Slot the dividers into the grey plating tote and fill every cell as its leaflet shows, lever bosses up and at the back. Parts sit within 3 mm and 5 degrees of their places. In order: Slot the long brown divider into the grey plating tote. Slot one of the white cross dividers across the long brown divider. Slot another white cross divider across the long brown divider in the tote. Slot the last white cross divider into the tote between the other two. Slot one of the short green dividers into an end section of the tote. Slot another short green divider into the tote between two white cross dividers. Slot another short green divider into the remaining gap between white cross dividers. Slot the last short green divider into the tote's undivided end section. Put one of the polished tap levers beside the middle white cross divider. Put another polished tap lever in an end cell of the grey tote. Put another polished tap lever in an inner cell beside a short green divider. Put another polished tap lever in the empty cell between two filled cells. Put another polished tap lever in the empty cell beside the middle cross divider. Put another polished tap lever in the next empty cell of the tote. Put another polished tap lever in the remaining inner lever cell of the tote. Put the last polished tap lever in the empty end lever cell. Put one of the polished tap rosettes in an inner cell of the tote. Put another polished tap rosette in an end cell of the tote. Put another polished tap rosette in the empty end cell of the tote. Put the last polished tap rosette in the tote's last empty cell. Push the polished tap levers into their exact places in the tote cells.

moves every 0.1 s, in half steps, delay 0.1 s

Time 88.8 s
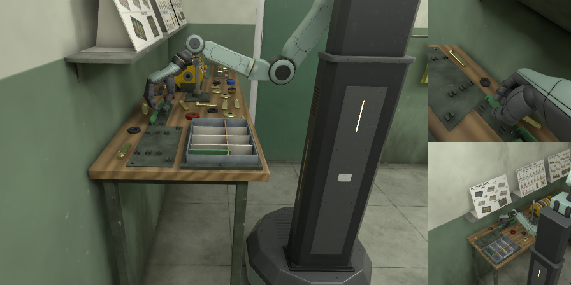C525 R449587515494599491403492479015t520539649i531573649m508573650r487549580e564555533

R478506526511524501500
R487504516508516501500
hold
R497500500
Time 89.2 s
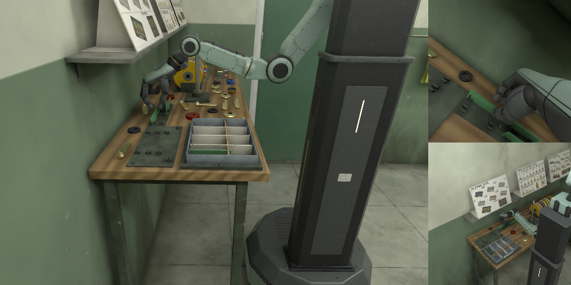C525 R444589522493600499400493499015t520539649i531573649m508573650r487549580e562553532

hold
hold
R500508506
R499516511
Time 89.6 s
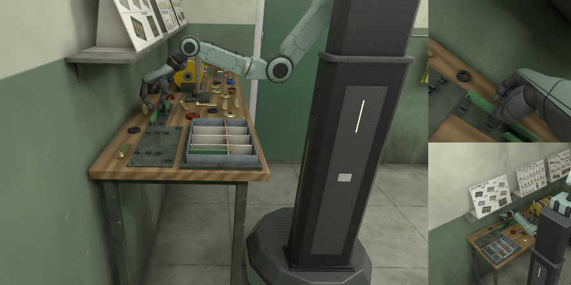C525 R443589523493600500400493500015t520539649i531573649m508573650r487549580e561553532

R501522510
R501522504
R500516500
R500510500
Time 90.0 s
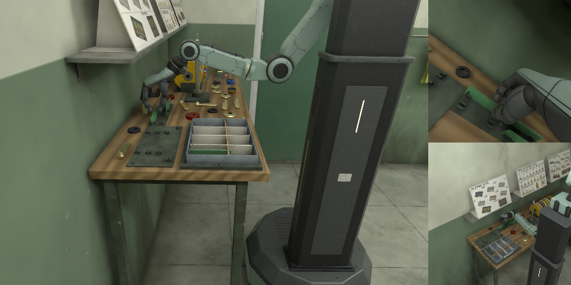C525 R443593524493600500400493500015t520539649i531573649m508573650r487549580e562553532

hold
hold
hold
Rt500505499i500498500m500496499
Rt500507499i500496500m500494499
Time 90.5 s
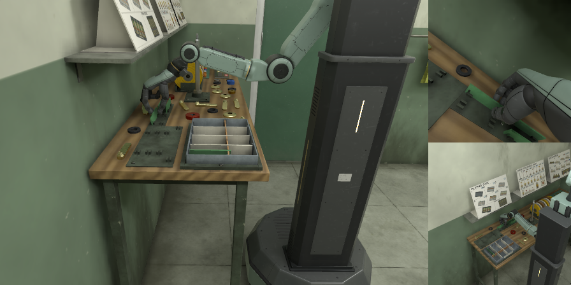C525 R443594524493600500400493500015t520539649i531573649m508573650r487549580e562554532

Rm500495500
Rt500504500i500496500m500496500
Rt500503500i500496500m500496500
Rt500501500i500496500m500495500
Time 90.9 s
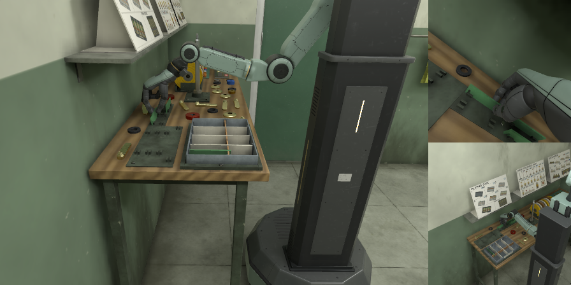C525 R443594524493600500400493500003t520546648i531568650m508568650r487549580e562554532

Rt500499500i499496500m500501500
Rt500505499i499499500m500499499
Rt501514495i499497498m500496497r500500497
Rt502521493i498493497m500491496r500500496
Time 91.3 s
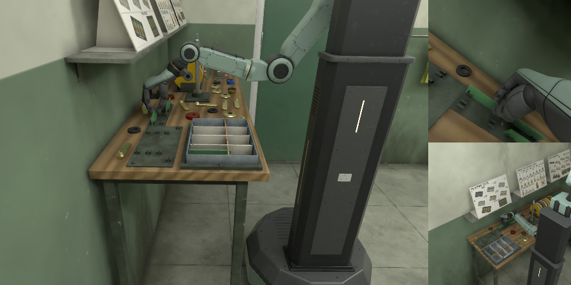C525 R443594524493600500400493500002t520545649i531565650m508566650r487549580e562554532

Rt502520492i498492496m499491495
Ri498491497m499490496r500500497
Rt502518493r500500497
Rr500500497
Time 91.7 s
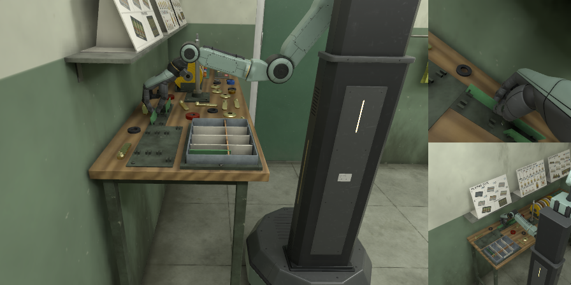C525 R443594524493600500400493500000t520548648i530566649m508566649r487549576e562554532

Rr500500497
R500488500m499491495r500501497
R500468500
R506452492498494501500r500501497
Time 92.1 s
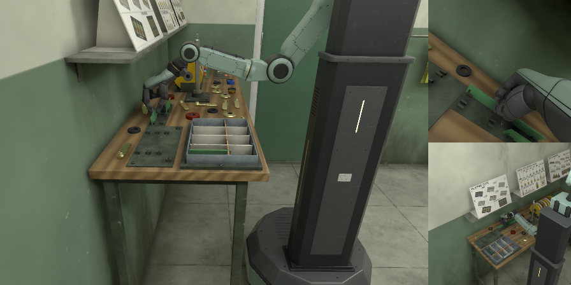C525 R443593524493600500400493500000t519548648i530566650m508566650r487549572e562554532

R518446477498482504500
R530456461497468505500
R543474443495454509500r500502498
R551488436495444512500
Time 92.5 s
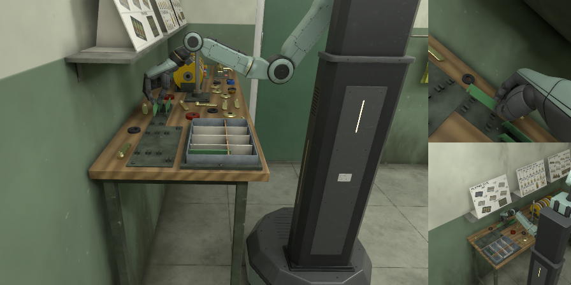C525 R446583519490599498401489487000t519548648i530566650m508565649r487550569e564555533

R553492435495440512500
R548492436493442511500
R548492436492442512500
R548492436492440512500
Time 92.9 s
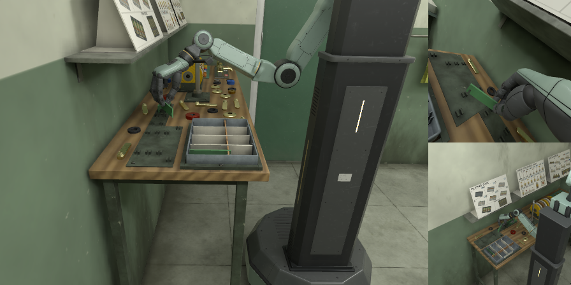C525 R457580505483598489417480448000t519548648i530566650m508565649r487552567e570558533

R548492439493442511500
R548494436493442511500
R550496429495440509500
R558498417501440504500
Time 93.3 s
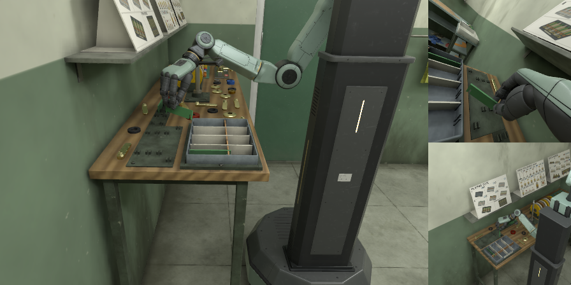C525 R467578490480595477449470419000t519548648i530566650m508565649r487552567e571559533

R566504405507444499500
R568512401515452496500
R562516406519462492500
R552518419521474490500
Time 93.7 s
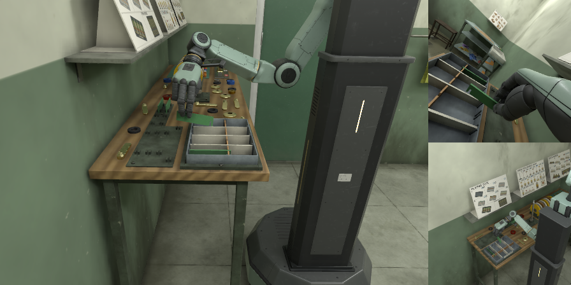C525 R481579471489596476487475404000t520548648i530566650m508565649r487552567e568556527

R541518437521484490500
R530514454516492491500
R520508470510496494500
R511504485505498496500
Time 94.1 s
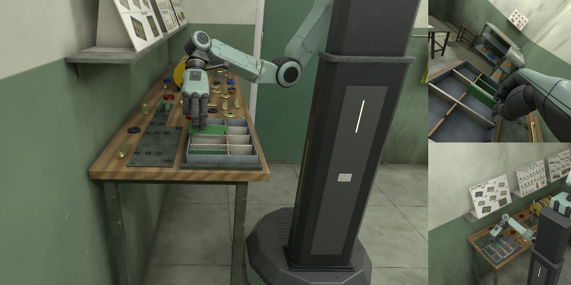C525 R490583457498599490499490400000t520548648i530566650m508565649r487552567e565554518

R503500495502500499500
R500500500
hold
hold
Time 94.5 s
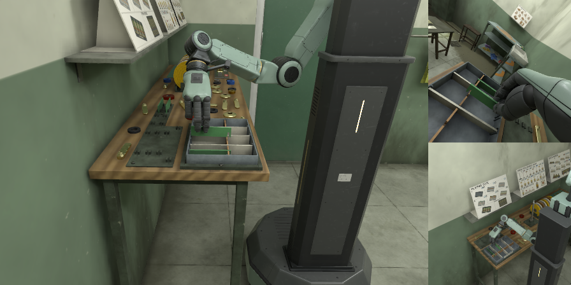C525 R492583455499600493500493400000t520548648i530566650m508565649r487552567e565553516

R500502503490496498500
R500504506482492497500
R500506503
R500508500
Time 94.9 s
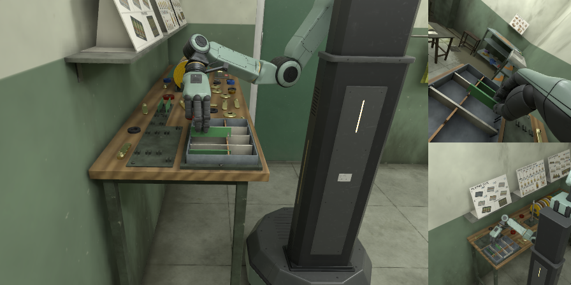C525 R492584455501599485503485401000t520548648i530566650m508565649r487552567e565554518

R502510499
R500512500
R498514501
R498512501
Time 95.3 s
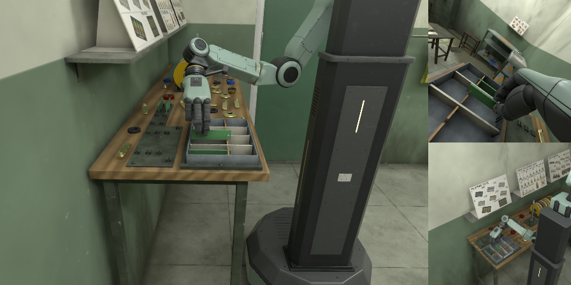C525 R492586455501599485503485401000t520548648i530566650m508565649r487552567e565554518

R500508500
R500502500
hold
hold
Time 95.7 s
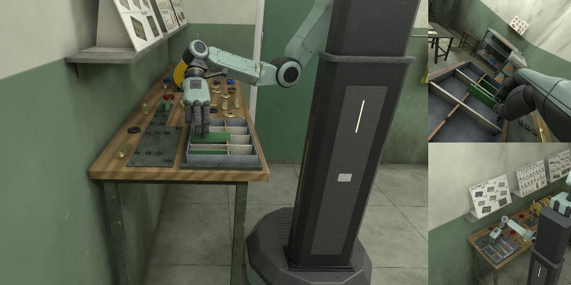C525 R492588455501599485503485401000t520548648i530566650m508565649r487552567e565554518

R500502500
R500508500
R500510500
R498510501498500501500
R498512501t501518493i498491496m500492496
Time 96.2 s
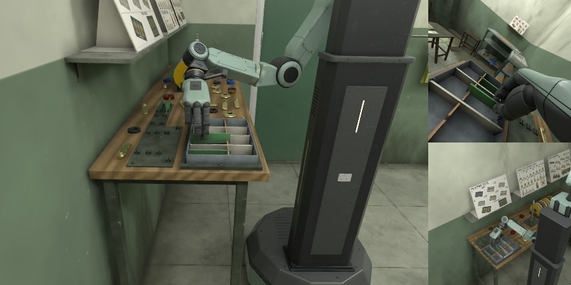C525 R492589455501599485503485401000t520548648i530566650m508565649r487552567e565554518

R500512500
R502510499
R502510499
R500512500
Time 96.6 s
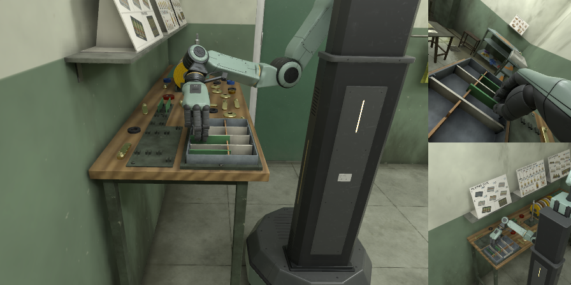C525 R491591455501599484503484401000t519548648i530566649m509565649r487552567e566554519

R500512500
R500510500
R500506500
hold
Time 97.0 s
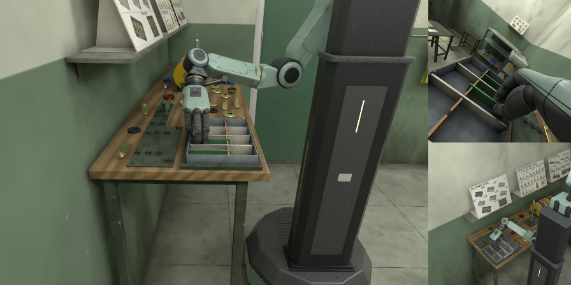C525 R491594455501599484503484401000t519548648i530566649m509565649r487552567e566555519

hold
Rt501515494i499493497
Rt500506498i500497499m499497499
Rt500499500i500501500m500501500
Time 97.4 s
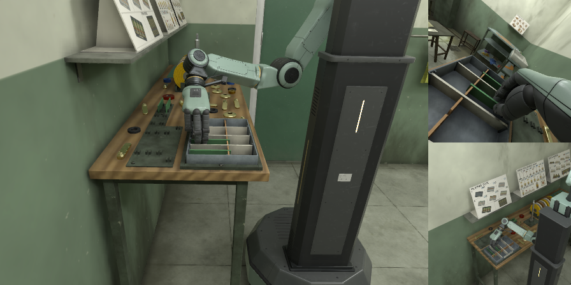C525 R491594455501599484503484401000t519548648i530566649m509565649r487552567e566555519

hold
hold
Rt500500499i500501500m500501500
Rt500498500i500502500m500502500
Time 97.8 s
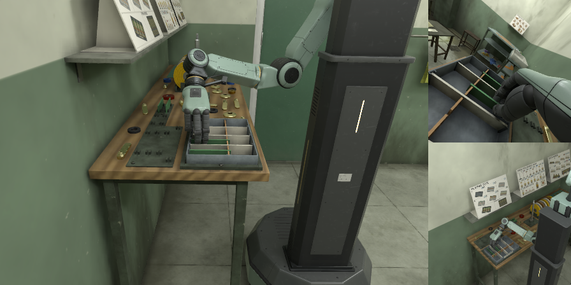C525 R491594455501599484503484401002t519546648i530567650m509567650r487552567e566555519

Rt500494500i500506500m500506500r500499502
Ri500505500r500497507
Ri500503500r500497508
Rr500498508
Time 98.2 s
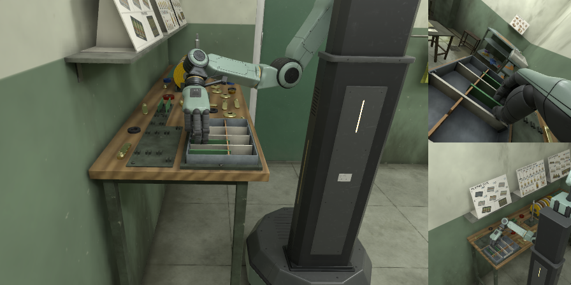C525 R491594455501599484503484401012t519541648i530572650m509572650r487550570e566555519

Rr500500506
Rr500500504
R500498500
R500496500
